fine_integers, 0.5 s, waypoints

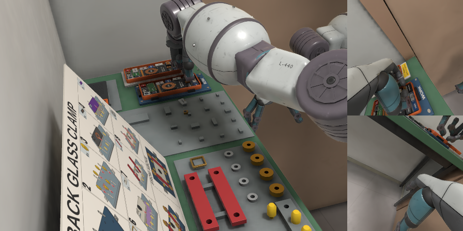R 351 -147 677, -9 -2 -100, 100 3 -9, 119, tips 21 -14 152, 30 130 154, 6 130 154. L 606 -138 870, 1 0 -100, -27 96 0, 4, tips 25 -40 133, 27 -75 136, 9 -54 83. Base. Camera 585 902 1407, 6 -84 -54, -99 1 -11
35123,-14687,67665,-21435,-22186,1209,11900,2131,-1365,15189,2993,12964,15358,576,13030,15450,60614,-13765,87031,-4354,31055,-66,414,2451,-4014,13330,2721,-7496,13586,891,-5439,8290,0,0,0

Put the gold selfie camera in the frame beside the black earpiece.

35125,-14685,67667,-21435,-22186,1209,11900,2125,-1353,15192,2996,12954,15362,572,13023,15453,60604,-13759,88907,-4354,31054,-64,598,2451,-3986,13327,2624,-7658,13582,891,-5414,9232,-8,1,0
